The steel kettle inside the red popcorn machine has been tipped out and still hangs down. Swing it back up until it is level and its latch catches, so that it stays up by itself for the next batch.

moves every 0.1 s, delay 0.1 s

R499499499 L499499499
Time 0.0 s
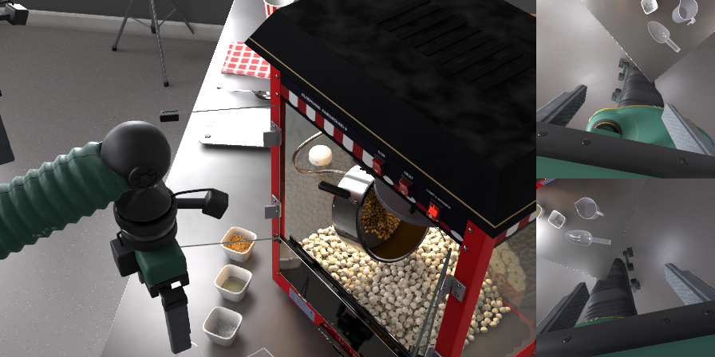C544 R463694392500600500544500410110e396656365 L395681464500600500543500410110e331651438

B505500500
B518500500
R501499501 L501499501 B532500500
B539500500
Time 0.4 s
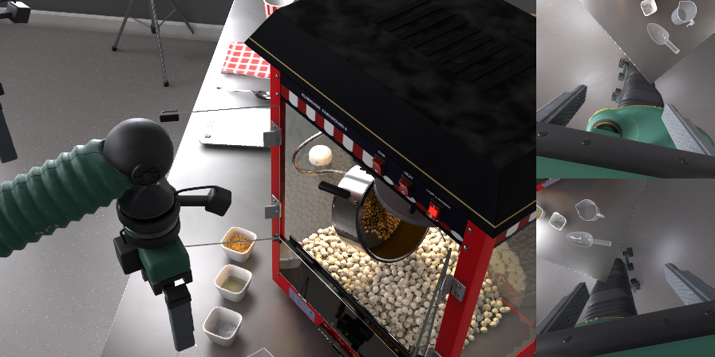C544 R466693393501600500544500410110e399656367 L397680465501600500543500410110e335651439

B537500500
B527500501
hold
hold
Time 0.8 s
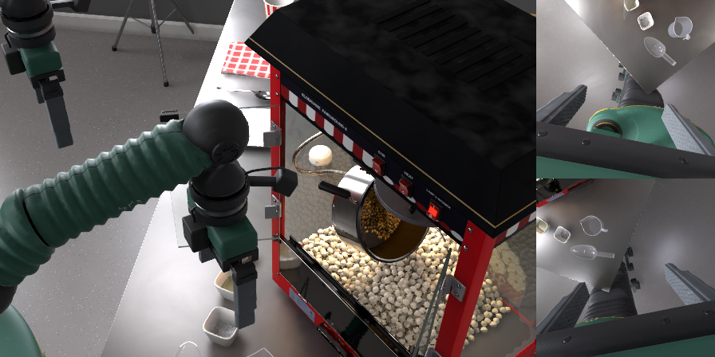C544 R484696402499600499544500410110e413656374 L415682474499600499544500410110e348651446

hold
hold
hold
hold
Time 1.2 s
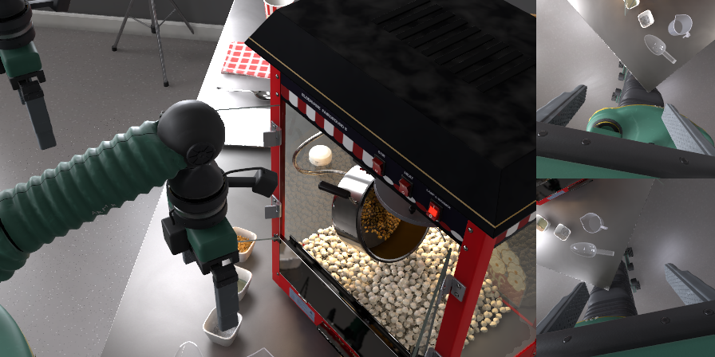C544 R478693399501600500544500410110e413656373 L409680471501600500544500410110e348651446

hold
hold
hold
hold
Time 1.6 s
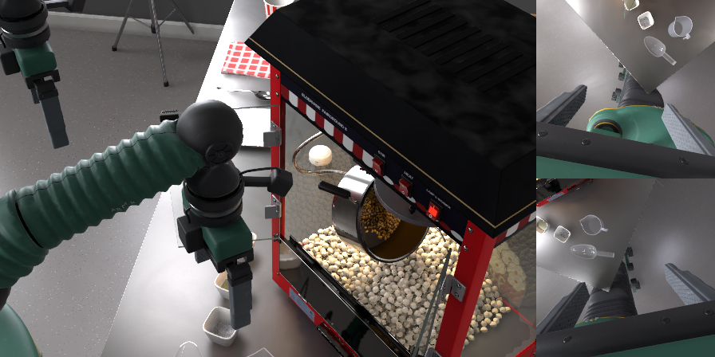C544 R481695401499600500544500410110e413656374 L413681472499600500544500410110e348651446

L496498498
hold
Re500502506
hold
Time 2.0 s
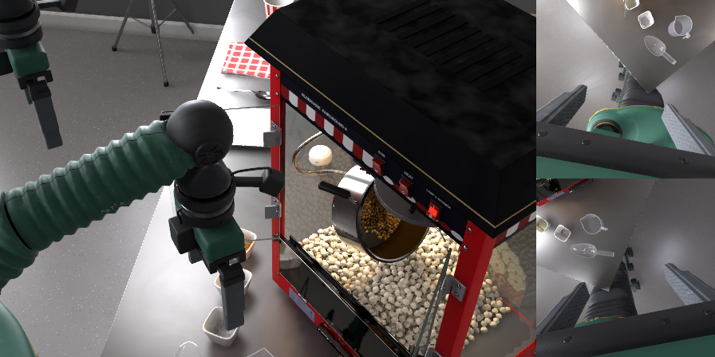C544 R480694400500600500544500410110e413656374 L411681472500600500544500410110e348651446

R499499500e499502509
R498500501501500499460e496500508
R501512515505499494460e485495498
R506526529510498488460e476490486
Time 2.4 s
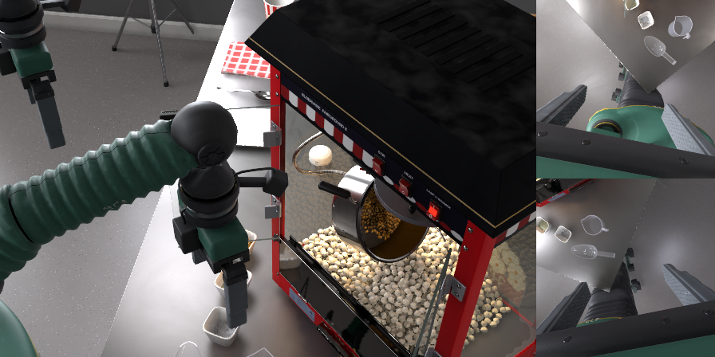C544 R481695401501600501544501410099e412657377 L412681472500600500544500410110e348651446

R509532536512498486460
R509533537513497485460
R510533538512497484460
R509532538512497484460
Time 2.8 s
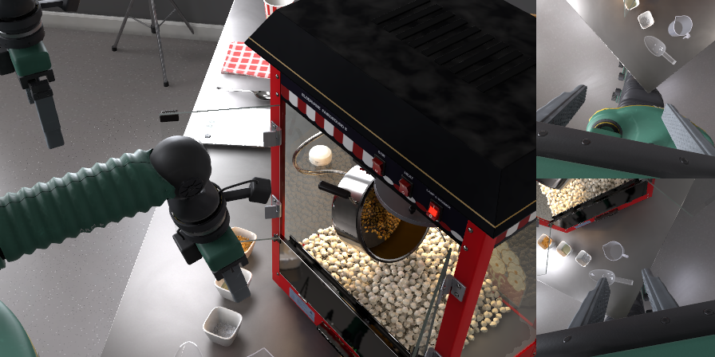C544 R485710417520596518548506413041e403653370 L411681472500600500544500410110e348651446

R509531538512497484466
R509531538512497484500
R508530538512497484500
R508530537511497483500
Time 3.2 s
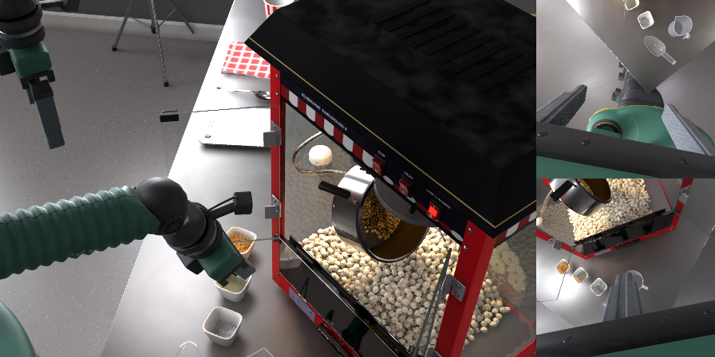C544 R489724433539586534553509416000e399652366 L411681472500600500544500410110e348651446

R508530537511497483500
R508530537511498483500
R508529535510499483500
R508528532508499484500
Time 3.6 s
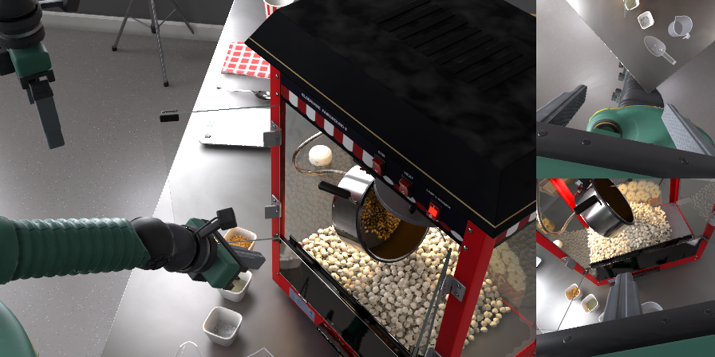C544 R493738449556568547558509419000e401653372 L411681472500600500544500410110e348651446

R508528532508499484500
R507529535509499483500e534521534
R506529537510500483500
R506529536510500483500
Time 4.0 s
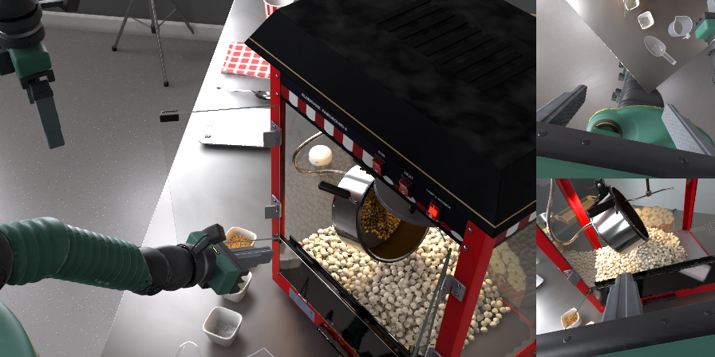C544 R497751463569548554560504420000e412659385 L411681472500600500544500410110e348651446

R506530537510500483500e530545549
R505529535510500483500e532552544
R503520523507500488500e522539528
hold
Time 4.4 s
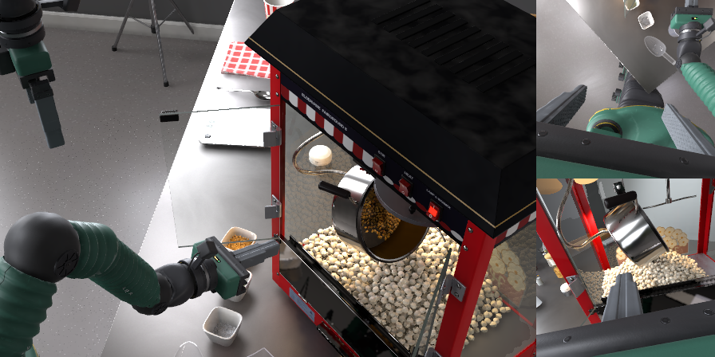C544 R500764479578524558560500420000e424677404 L411681472500600500544500410110e348651446

hold
hold
hold
hold
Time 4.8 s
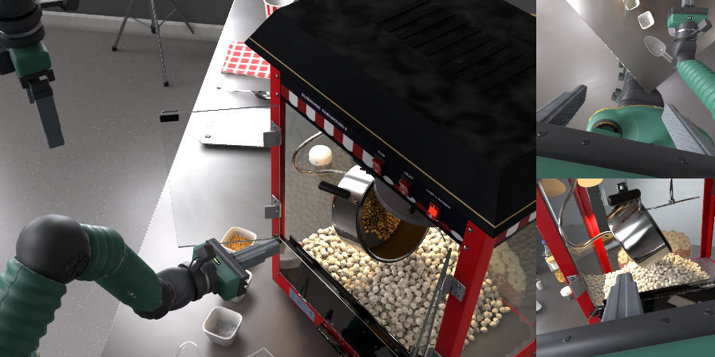C544 R500764479578521559560500420000e427681407 L411681472500600500544500410110e348651446

hold
R500499499
R499498498
hold
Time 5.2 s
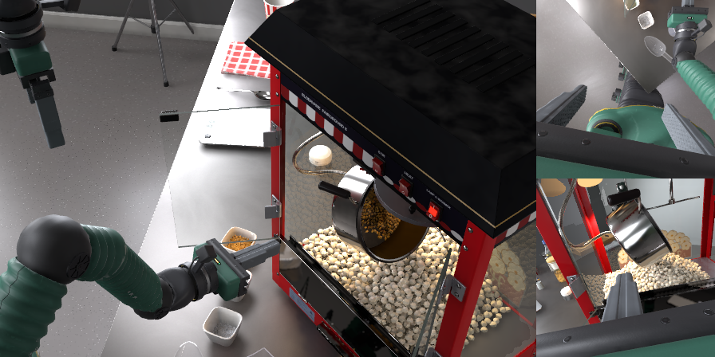C544 R501764479578521559560500420000e427681407 L412681472500600500544500410110e348651446

hold
hold
R512511509
R525523519
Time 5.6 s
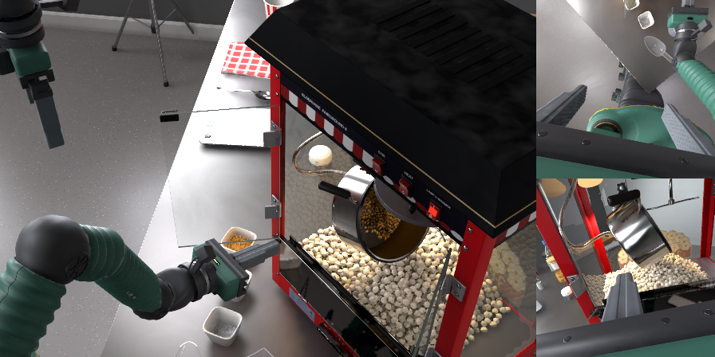C544 R501764480578521559560500420000e427681407 L411681472500600500544500410110e348651446

R531526523500501500500
R531524523
R530520523
R529517522
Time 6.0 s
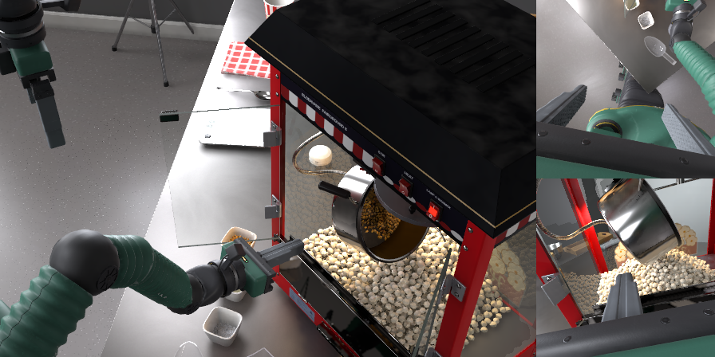C544 R514776490579521558559500419000e433695413 L412681472500600500544500410110e348651446

R528514521
R529512521
R530509521501500500500
R530506520
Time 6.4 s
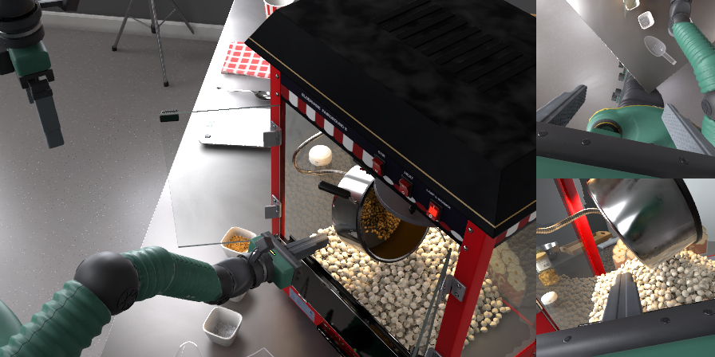C544 R527783500579521558559500419000e438711416 L411681472500600500544500410110e348651446

R525500511500500500500
R520495501
R517492487501500498500
R518492476502500497500
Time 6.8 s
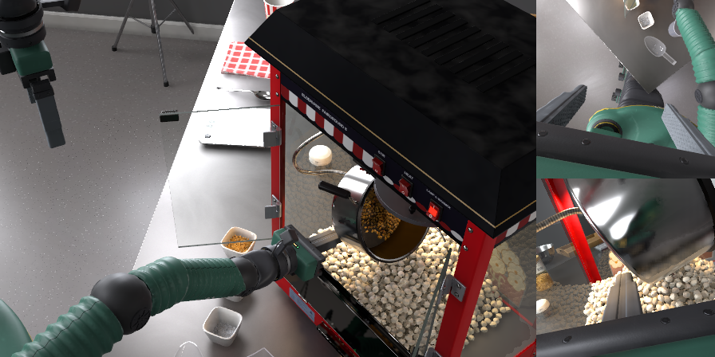C544 R538783504579520558559500419000e440724417 L411681472500600500544500410110e348651446

R522489467503499496500
R526484462504500495500
R528478461505500494500
R527473462505500494500
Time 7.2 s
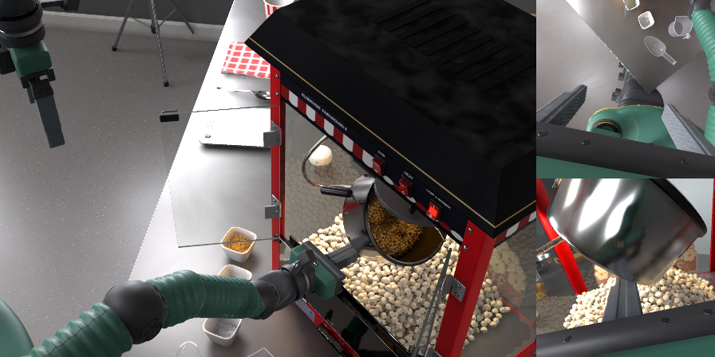C544 R547779491580513558559500419000e446721411 L411681472500600500544500410110e348651446

R525467465504500494500
R521465469504500495500
R517464474504500495500
R514466479503500496500
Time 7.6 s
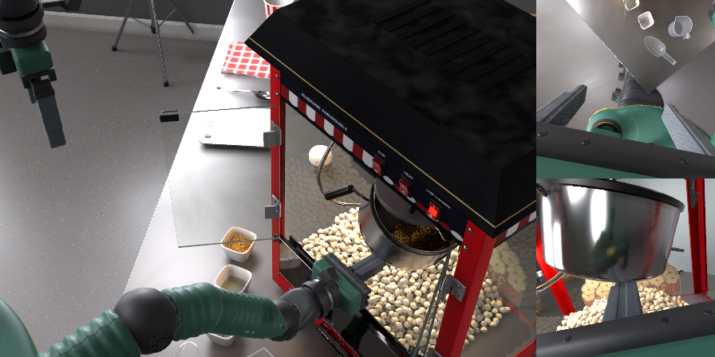C544 R557768478580504559559500420000e452716403 L412681473500600500544500410110e348651446

R510469484502500497500
R508471487
R504476492
R501478496
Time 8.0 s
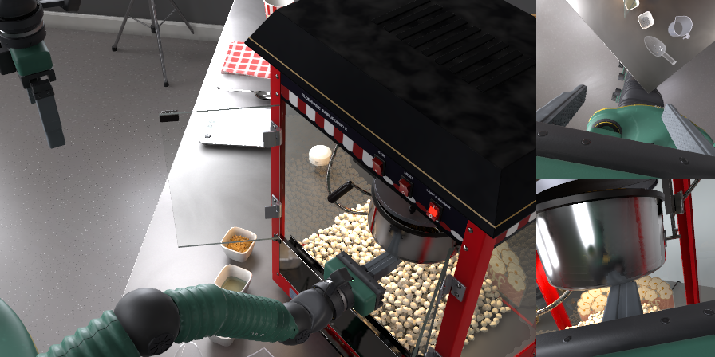C544 R561759472580501559559500420000e453710399 L412681472500600500544500410110e348651446

R500479498
R499478499
R498479500
R498483501
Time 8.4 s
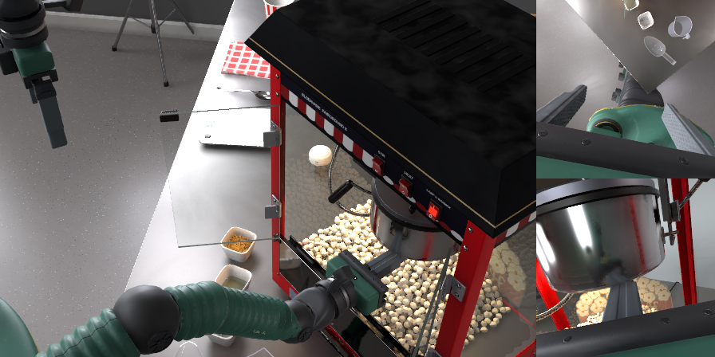C544 R562758471580502559559500420000e453707398 L412681472500600500544500410110e348651446

R497489501
R497497501
R497504501
R498510501
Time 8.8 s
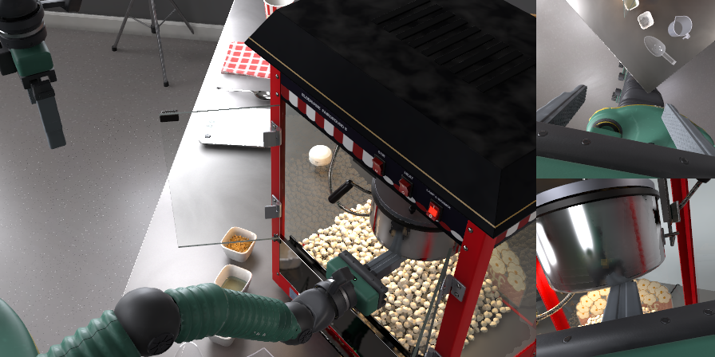C544 R562757472581499559559500419000e453709398 L412681472500600500544500410110e348651446

R498511501
R499506500
hold
hold
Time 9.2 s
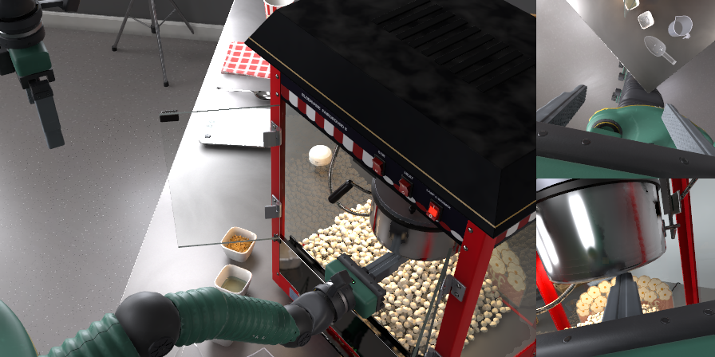C544 R561761472581499559559500419000e454712399 L411681472500600500544500410110e348651446

hold
hold
R498498499
R498498499
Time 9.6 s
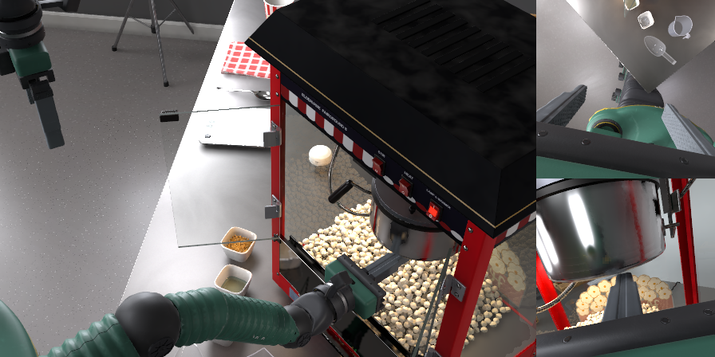C544 R561761472581500559559500419000e454712399 L411681472500600500544500410110e348651446

hold
hold
hold
R480498486500500500540
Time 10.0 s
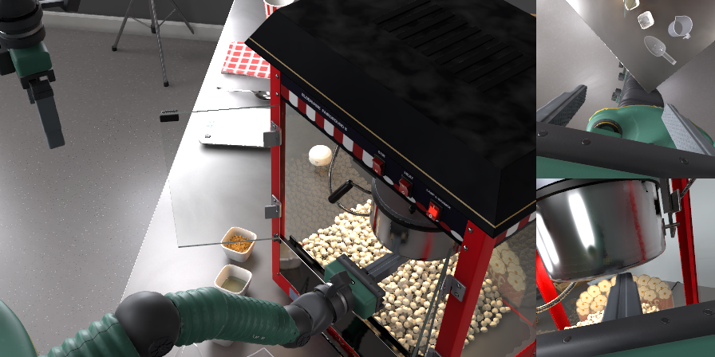C544 R561761472581500559559500419000e454712399 L411681472500600500544500410110e348651446

R461499472500500500540
R452499466500500500540
R452499465500500499540
R453499466500500499540
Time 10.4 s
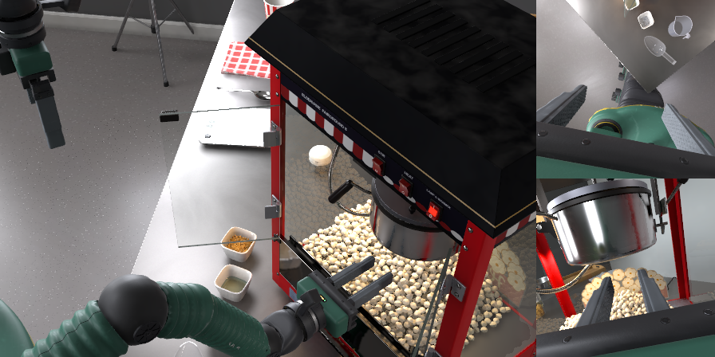C544 R545761461581500559559500419044e451700397 L411681472500600500544500410110e348651446

R455501467500500500540
R455501467500500500540
R457500469500500499530
R472499480501500499500
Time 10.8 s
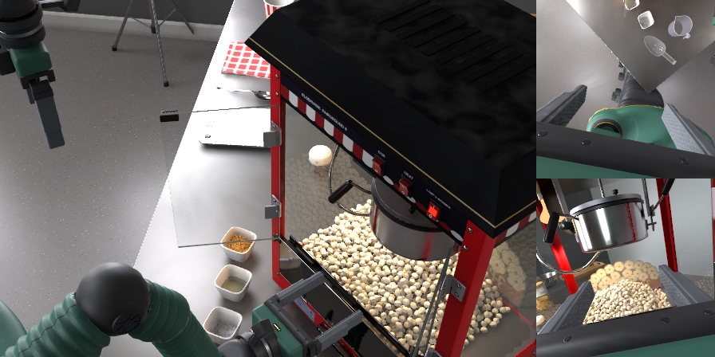C544 R526762447581501559559500419101e447689393 L412681472500600500544500410110e348651446

hold
hold
hold
hold
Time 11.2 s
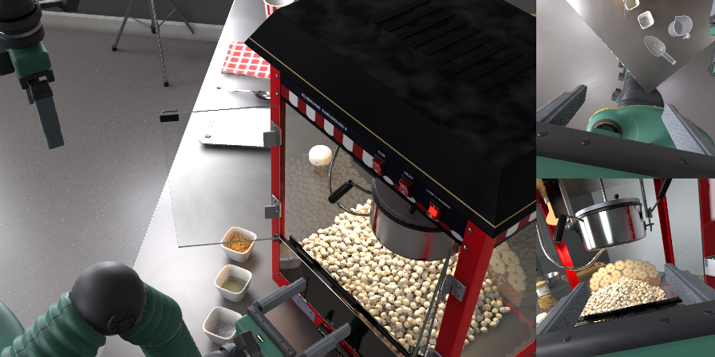C544 R522762444581500559559500419110e446687392 L411681472500600500544500410110e348651446

hold
hold
hold
hold
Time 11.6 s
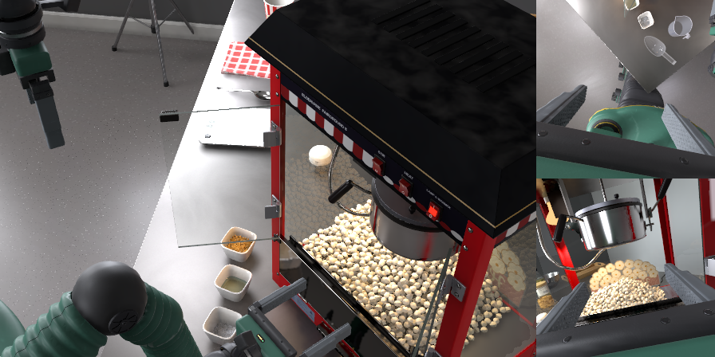C544 R522762444581500559559500419110e446687392 L411681472500600500544500410110e348651446

R500499500
hold
hold
hold
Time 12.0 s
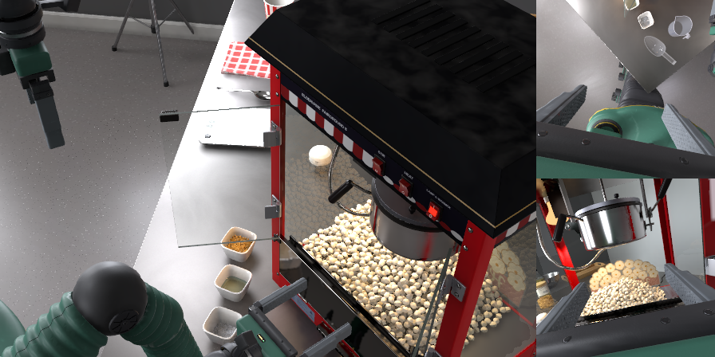C544 R522762444581500559559500419110e446688392 L412681472500600500544500410110e348651446

R498498499
hold
hold
hold
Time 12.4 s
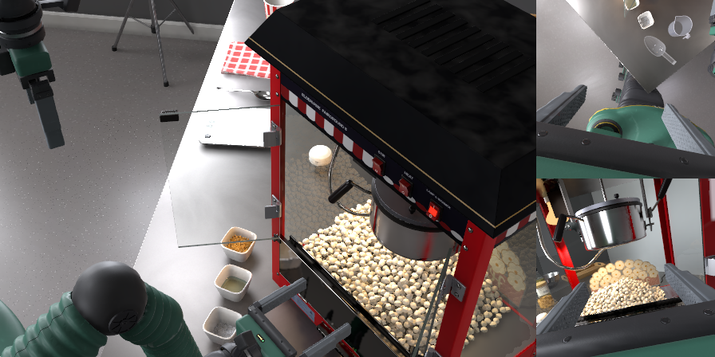C544 R522762444581500559559500419110e446687392 L411681472500600500544500410110e348651446

hold
hold
hold
hold
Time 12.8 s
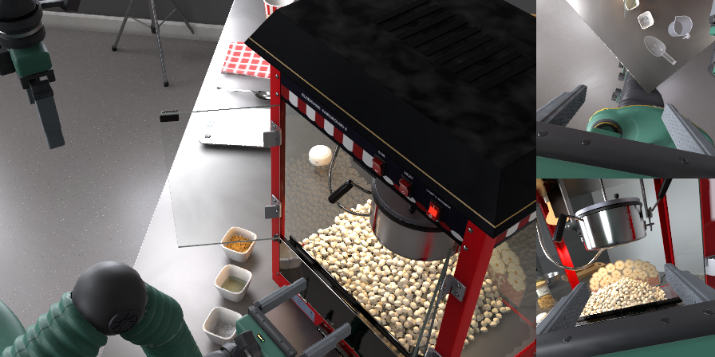C544 R522762444581500559559500419110e446687392 L411681472500600500544500410110e348651446

hold
hold
hold
hold
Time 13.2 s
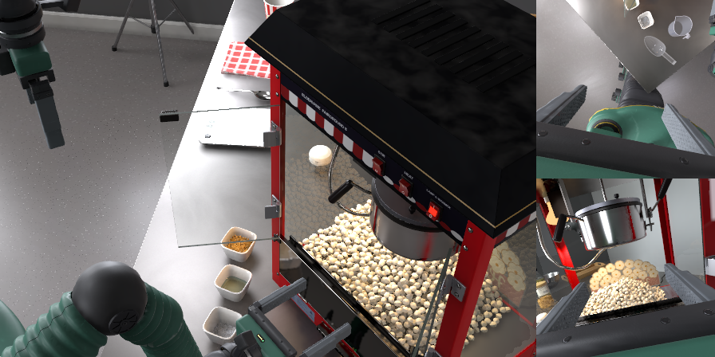C544 R522762444581500559559500419110e446687392 L411681472500600500544500410110e348651446

done
